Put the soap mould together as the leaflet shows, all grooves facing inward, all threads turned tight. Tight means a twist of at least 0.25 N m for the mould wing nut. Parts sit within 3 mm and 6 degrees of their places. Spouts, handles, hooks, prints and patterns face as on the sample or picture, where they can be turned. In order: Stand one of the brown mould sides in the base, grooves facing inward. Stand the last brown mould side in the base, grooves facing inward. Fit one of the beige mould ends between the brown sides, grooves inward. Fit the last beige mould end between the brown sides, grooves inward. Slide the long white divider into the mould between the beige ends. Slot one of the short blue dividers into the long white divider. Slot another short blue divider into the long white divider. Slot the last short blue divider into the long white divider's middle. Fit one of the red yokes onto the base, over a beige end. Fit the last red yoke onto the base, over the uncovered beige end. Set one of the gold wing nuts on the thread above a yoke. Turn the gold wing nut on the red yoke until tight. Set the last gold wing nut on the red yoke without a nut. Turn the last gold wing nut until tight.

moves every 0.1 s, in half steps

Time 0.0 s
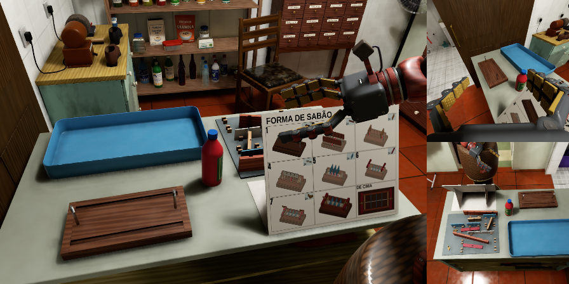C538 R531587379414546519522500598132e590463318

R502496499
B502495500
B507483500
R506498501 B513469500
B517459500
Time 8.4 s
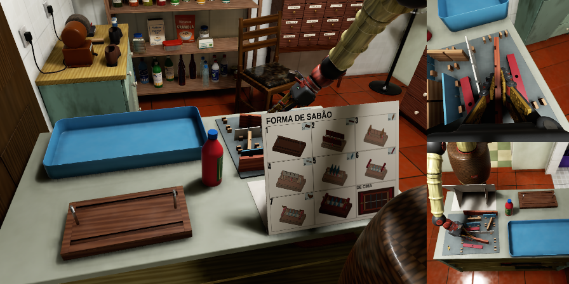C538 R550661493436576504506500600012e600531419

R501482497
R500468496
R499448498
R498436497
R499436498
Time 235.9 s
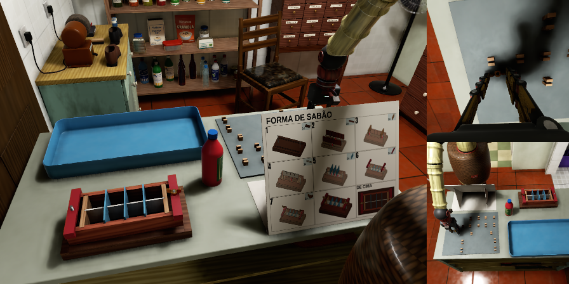C538 R589666484500600501402500481037e596518414

R501496497500500500463
hold
hold
hold
hold
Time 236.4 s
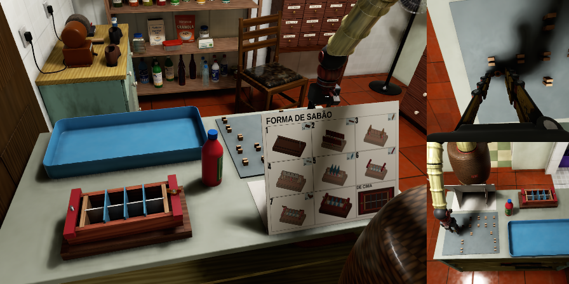C538 R589666484500600501402500481036e597518414

hold
hold
hold
R499484498
R499470498
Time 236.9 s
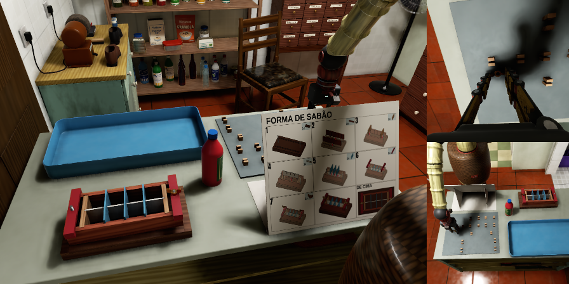C538 R589666484500600501402500481035e597518414

R499458498
R500460496
R500474496
hold
hold
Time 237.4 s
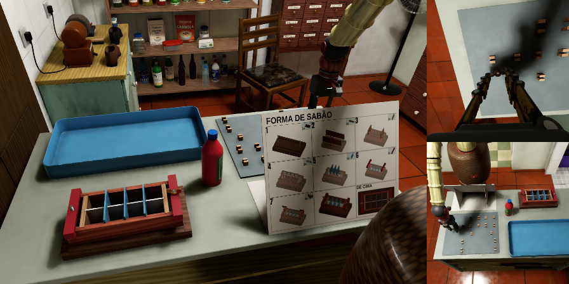C538 R589659484500600501402500481035e597513412

hold
R480490494
R458486489502498499500
R428480483502494499500
R407476480500490500500
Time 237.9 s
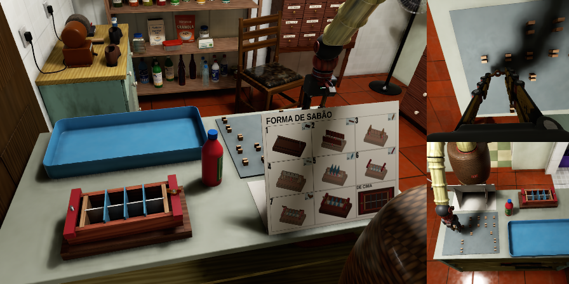C538 R581657482500600501402500480035e592511410

R397472479500486500500
R397474479498482501500
R397474479498476501500
R396474480501474502500
R395474478501472502500
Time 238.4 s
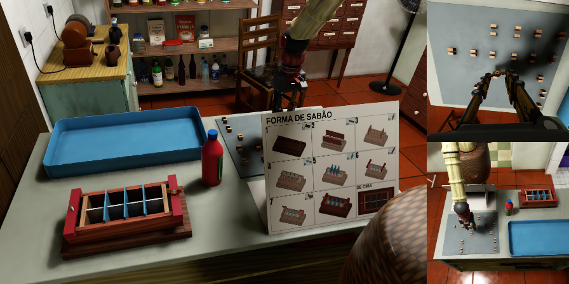C538 R553651477500600501407501462035e577508405

R396474477499472503500
R397474479498472501500
R397474479500474500500
R396474480501474502500
R396474480499472503500
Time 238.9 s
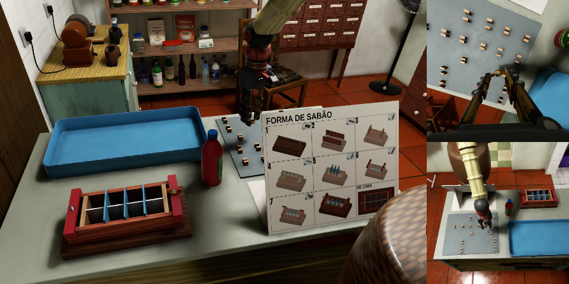C538 R525645471500600501420501440035e563507400

R397474479498472501500
R399474478500472500500
R400476475501474502500
R400474473499474503500
R402478464499474503500
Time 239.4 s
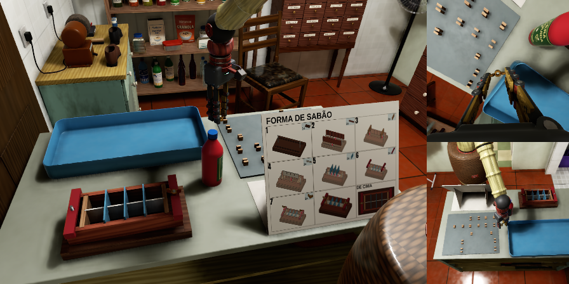C538 R497639465500600501437500422035e549509394

R405480458501472502500
R407482449501472502500
R410484443498472501500
R414486438498474501500
R420490432500474500500
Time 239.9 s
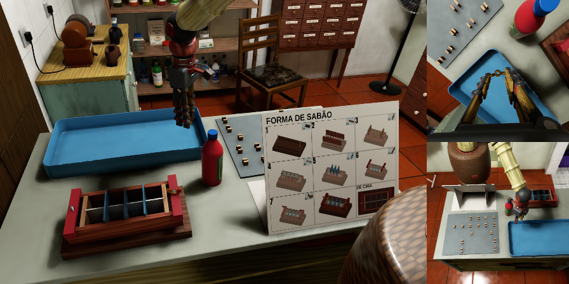C538 R473636451499600500459500409035e537511387

R426492426501472502500
R430492421499472503500
R432494417498474501500
R435496415500474500500
R434498414500472500500
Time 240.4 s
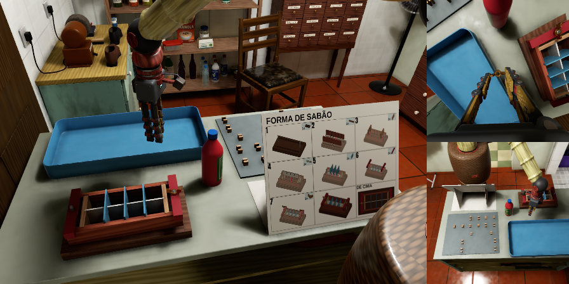C538 R453635430499600501482501402035e527511375

R436498413498472501500
R437496414498472501500
R437496414499474503500
R437496414499474503500
R437498414500474500500
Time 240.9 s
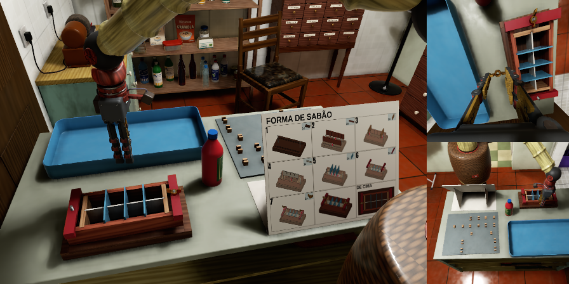C538 R436636406499600501507501400035e518513364

R435498415500472500500
R434498414498472501500
R436500413499476503500
R437502414499480503500
R441506421500486500500
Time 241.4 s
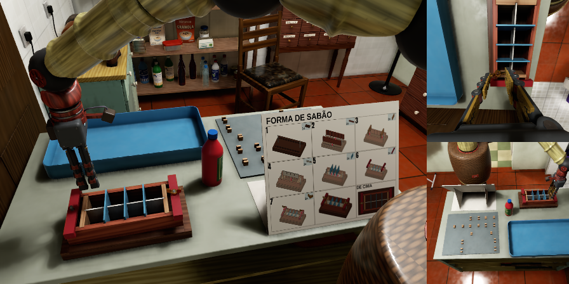C538 R418637383499600500530501405035e509520352

R448510428500490500500
R463518448
R478516469499498503500
R493508485
hold
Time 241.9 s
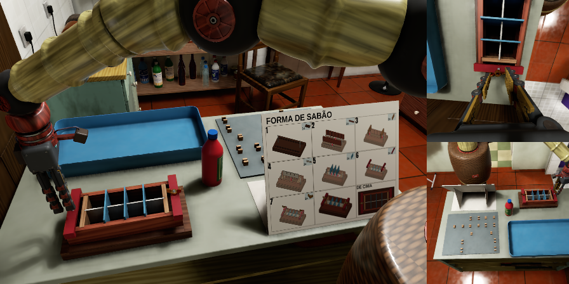C538 R409641371499600500534501406035e503528346

R504494500
hold
hold
hold
R506496499
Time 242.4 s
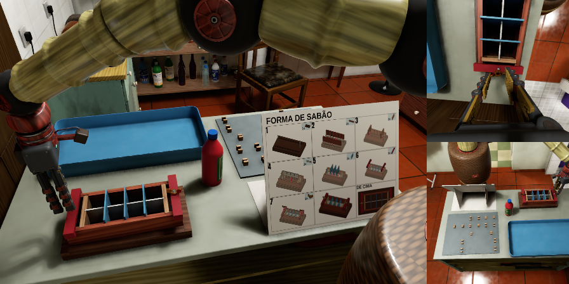C538 R409641371499600500534501406035e503528346

R509496499
hold
hold
hold
R502502499
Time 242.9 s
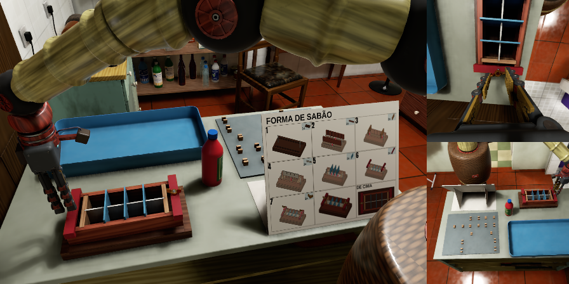C538 R410641371499600500534501406035e504527346

R502510496
R503514498500498500500
R503510498
R502502499500500500500
hold
